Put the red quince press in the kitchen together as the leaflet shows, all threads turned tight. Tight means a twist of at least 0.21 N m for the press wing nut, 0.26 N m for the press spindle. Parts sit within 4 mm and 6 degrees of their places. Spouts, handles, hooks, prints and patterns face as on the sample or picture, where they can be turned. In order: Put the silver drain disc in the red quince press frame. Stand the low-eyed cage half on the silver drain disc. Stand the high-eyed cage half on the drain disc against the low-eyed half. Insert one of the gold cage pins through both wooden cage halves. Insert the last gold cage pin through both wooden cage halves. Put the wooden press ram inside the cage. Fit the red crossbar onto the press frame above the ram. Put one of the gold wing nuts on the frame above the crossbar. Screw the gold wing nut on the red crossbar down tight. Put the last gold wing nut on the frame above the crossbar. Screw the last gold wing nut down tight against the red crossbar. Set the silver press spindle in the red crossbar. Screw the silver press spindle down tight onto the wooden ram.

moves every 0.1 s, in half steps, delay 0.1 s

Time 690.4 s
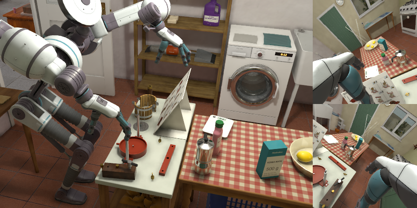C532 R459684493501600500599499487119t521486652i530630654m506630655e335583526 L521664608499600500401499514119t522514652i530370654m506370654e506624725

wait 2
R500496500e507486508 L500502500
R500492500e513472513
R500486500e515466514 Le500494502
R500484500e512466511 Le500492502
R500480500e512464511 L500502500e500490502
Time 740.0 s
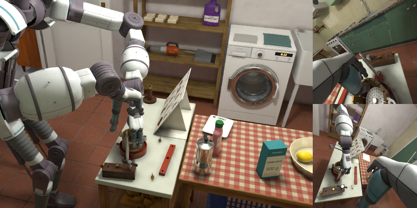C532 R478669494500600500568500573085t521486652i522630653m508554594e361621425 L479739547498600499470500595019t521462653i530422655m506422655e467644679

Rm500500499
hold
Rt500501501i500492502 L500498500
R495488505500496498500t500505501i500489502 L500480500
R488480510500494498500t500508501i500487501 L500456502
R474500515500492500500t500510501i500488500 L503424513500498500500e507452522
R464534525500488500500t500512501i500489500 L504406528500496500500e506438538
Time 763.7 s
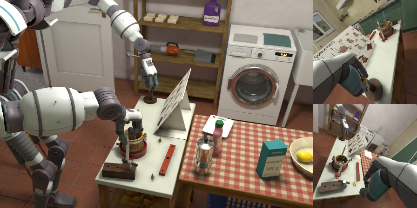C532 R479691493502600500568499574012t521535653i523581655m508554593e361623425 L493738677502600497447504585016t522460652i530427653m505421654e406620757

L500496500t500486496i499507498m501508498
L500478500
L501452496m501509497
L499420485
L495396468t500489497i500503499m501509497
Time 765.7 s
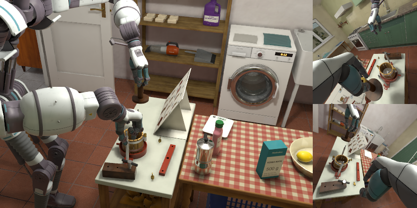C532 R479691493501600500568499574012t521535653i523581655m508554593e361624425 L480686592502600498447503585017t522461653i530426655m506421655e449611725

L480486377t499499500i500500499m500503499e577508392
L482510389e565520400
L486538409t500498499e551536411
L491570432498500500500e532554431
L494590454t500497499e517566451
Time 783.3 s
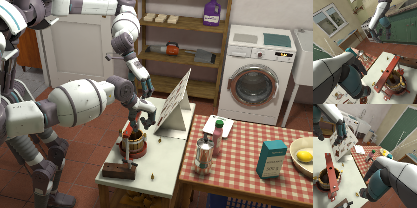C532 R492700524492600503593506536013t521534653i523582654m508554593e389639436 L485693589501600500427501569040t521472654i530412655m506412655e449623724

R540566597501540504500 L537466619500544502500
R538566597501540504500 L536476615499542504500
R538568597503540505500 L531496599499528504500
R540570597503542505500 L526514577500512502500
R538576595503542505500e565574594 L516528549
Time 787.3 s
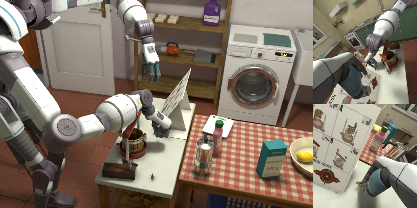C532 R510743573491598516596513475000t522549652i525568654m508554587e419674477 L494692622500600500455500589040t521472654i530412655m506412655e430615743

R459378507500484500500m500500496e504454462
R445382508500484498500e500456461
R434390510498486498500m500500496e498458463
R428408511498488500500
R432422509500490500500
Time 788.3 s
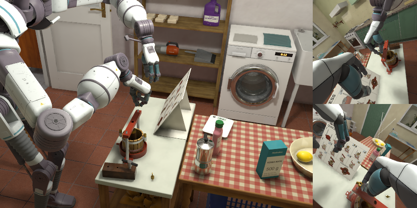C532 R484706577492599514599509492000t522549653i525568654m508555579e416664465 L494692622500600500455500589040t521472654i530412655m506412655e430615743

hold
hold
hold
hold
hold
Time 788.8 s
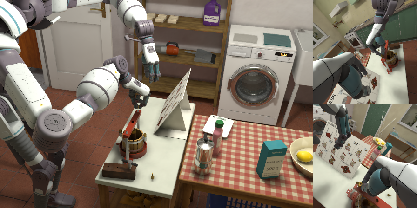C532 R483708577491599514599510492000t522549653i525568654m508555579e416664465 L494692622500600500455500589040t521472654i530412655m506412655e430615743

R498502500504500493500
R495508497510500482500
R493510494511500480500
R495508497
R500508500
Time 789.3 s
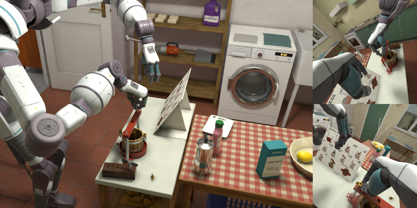C532 R483709576502598519600500492000t522549653i525568654m508555579e409666461 L494692622500600500455500589040t521472654i530412655m506412655e430615743

R502512502
R502512500500500498500
R500510498
R498510498
R498512500
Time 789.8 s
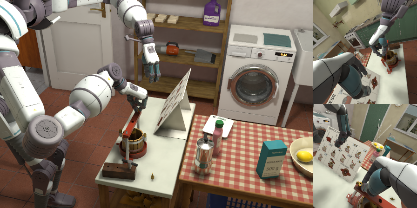C532 R483712576503598519600499492000t522549653i525568654m508555579e408668461 L494692622500600500455500589040t521472654i530412655m506412655e430615743

hold
R500500500
hold
hold
hold
hold
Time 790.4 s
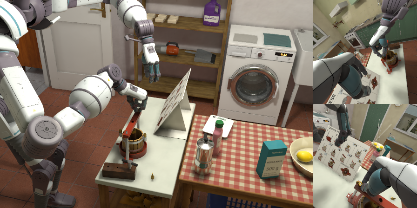C532 R483712577503598519600499492000t522549653i525568655m508555579e408668461 L494692622500600500455500589040t521472654i530412655m506412655e430615743

hold
Ri501492498
Rt500503499i500497499
R500500500498500500500t500499500i500500499
Ri500501500
R500500502498500502500t500499500i500501500
R500500500498500502500t500499500i500501500
Rt500498500i500502500
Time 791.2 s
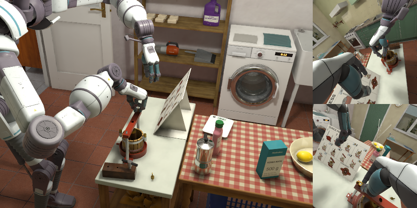C532 R483712577502598518600499492000t522547653i525570655m508555579e409668462 L494692622500600500455500589040t521472654i530412655m506412655e430615743

R500500500496500499500t500494500i499506500m500500502
R500500502494500499500t500490500i499510500m500497505
R502500502494500501500t500487500i498512500m500499509
R502500502492500500500t500487500i498512500m500500506
R501498504487500501500t500487500i498512500m500500504
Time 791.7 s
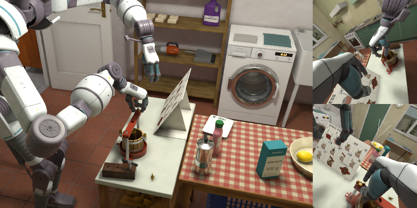C532 R483712577503599513600498492014t521534653i523583655m508554587e411668464 L494692622500600500455500589040t521472654i530412655m506412655e430615743

R499500506485500501500t500490500m500500503
R499500504485500501500m500500503
R499500504488500499500i500502500m500500503
R502498502490500500500m500500503
hold
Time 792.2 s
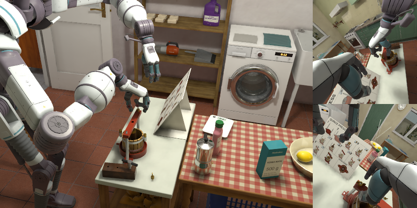C532 R483712577502600501600498492027t521525653i522592655m509553591e416668469 L494692622500600500455500589040t521472654i530412655m506412655e430615743

Rm500501502
hold
hold
R489494502499500504500
R475490503500500508500
R458492497501496506500e491492486
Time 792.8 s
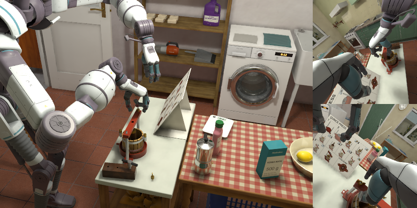C532 R480711577499600501600501492028t521524653i522592655m509554593e417668469 L494692622500600500455500589040t521472654i530412655m506412655e430615743

R445498490500492502500e479492473
R444498502500490500500
R456500525500488502500
R486500544500486502500i500498500
R516502549500486500500
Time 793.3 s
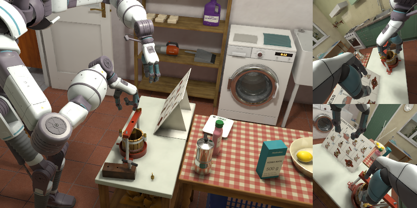C532 R469711581498600500600502502029t521524653i522592655m509554593e415668468 L494692622500600500455500589040t521472654i530412655m506412655e430615743

R541502526500488500500e523490515
R551502499500488500500e512476494
R543500464500486500500e489470467
R518500445502486500500e469472448
R486502446502488500500e458476441
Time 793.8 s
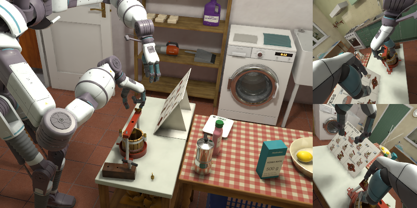C532 R479711579498600499599502514028t521524653i522591655m509554593e416664465 L494693622500600500455500589040t521472654i530412655m506412655e430615743

R462500461502488500500i499501500
R452500493500486500500
R456500521500486500500
R482500543500488500500i500498500
R512500548500488500500
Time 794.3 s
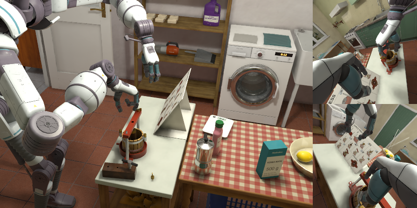C532 R470711579499600499597501525029t521524653i522592655m509554593e411663461 L494692622500600500455500589040t521472654i530412655m506412655e430615743

R541502530500486502500
R553502502500486502500e518478502
R544500469502488500500e495468474
R524500448502488498500
R492502445500488500500
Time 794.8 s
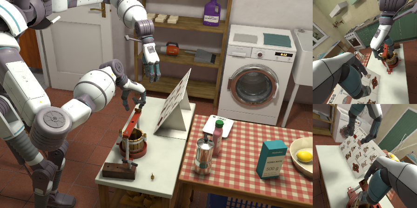C532 R479712578498600499593502537028t521524653i522592655m509554593e413658459 L494693622500600500455500589040t521472654i530412655m506412655e430615743

R466498458500486500500
R453500490500486500500
R455500519500488500500i500499499
R481502541500488500500
R510502547500486500500i500499499e535502528
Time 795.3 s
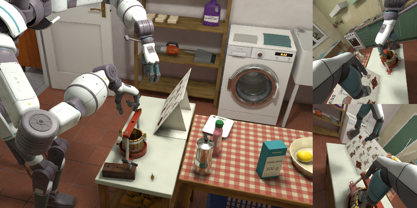C532 R470712576499600498588501548028t521524653i522591654m509554593e409657455 L494692622500600500455500589040t521472654i530412655m506412655e430615743

R538502531500486502500
R554500506500488502500i499501500
R547500474502488500500i499502501
R525500450502486500500
R494500443500486498500i499502501
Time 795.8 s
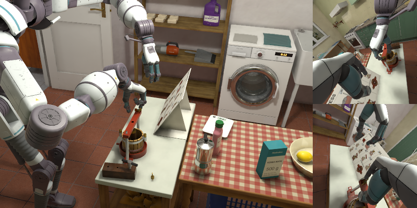C532 R480712576498600498581502558029t521524653i522593655m509554593e412653456 L494693622500600500455500589040t521472654i530412655m506412655e430615743

R467500456500488500500
R454502488500488500500i500499500e475486474
R457500517500488500500i500498500
R481500541500486500500i500497499
R508502547500490502500
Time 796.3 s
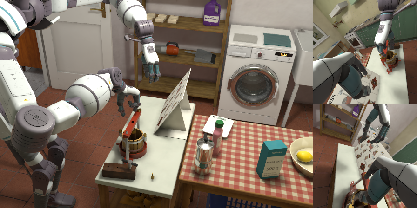C532 R472712574500600498574502567028t521524653i522592655m509554593e408651451 L494692622500600500455500589040t521472654i530412655m506412655e430615743

R525502536500504502500
R528500521500520500500
R522500511500540500500
R515500505500554500500
R507500504500552498500i499502501e508534528
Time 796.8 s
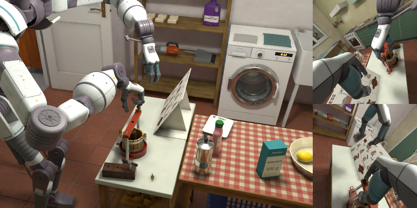C532 R477712580498600499588503548027t521524653i522589654m509554593e414658460 L494692622500600500455500589040t521472654i530412655m506412655e430615743

R506500499500540498500i499503501
R507500497498522498500i498504501
R507500495498510500500
Ri497506500
Ri497507500
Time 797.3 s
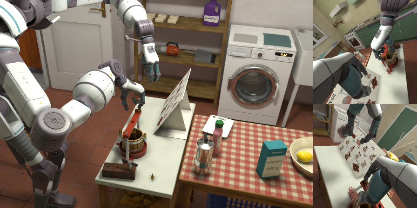C532 R477712581498600500595502531026t521524653i523588655m509554593e415661463 L494692622500600500455500589040t521472654i530412655m506412655e430615743

hold
R506502493498506498500i497508500
R508502490498522498500
R511502488498538498500i496509500
R511502486498548498500i496510500
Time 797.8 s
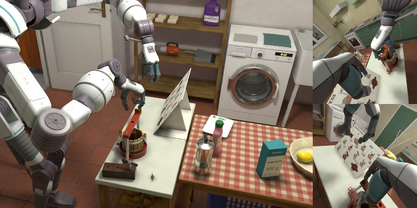C532 R478712582498600500598501518027t521524653i523588654m509554593e416664466 L494692622500600500454500589040t521472654i530412655m506412655e430615743

R509502486498546500500i495510500e513524532
R508502483496530499500i494511500
R508502481496514499500i494512500
Ri493512500
Ri493513500
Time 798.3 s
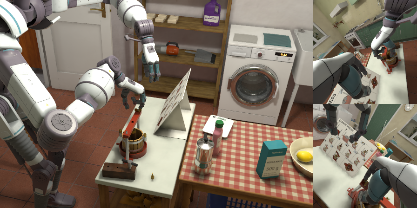C532 R478712582499600501600501499027t521524653i524588654m509554593e418668470 L494692623500600500455500589040t521472654i530412655m506412655e430615743

Ri492514500
R507502479496510499500
R508502473496522499500i491515500
R507502469494530499500
Ri491514500
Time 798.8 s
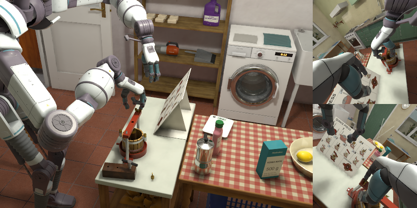C532 R479712579499600500599501488033t521524653i520601655m509554593e418670472 L494692622500600500455500589040t521472654i530412655m506412655e430615743

R498502491498508502500i497498500
Ri501490500
Ri502488499
hold
Ri501495499
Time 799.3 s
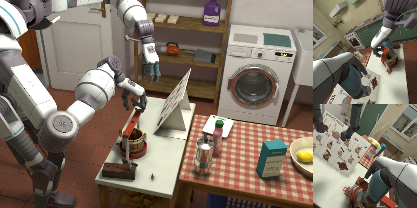C532 R479712578499600499599501484030t522524653i521595655m509554593e418670472 L494692622500600500455500589040t521472654i530412655m506412655e430615743

R500500500
R500500502i501495500
hold
Ri501495500
Ri501494500
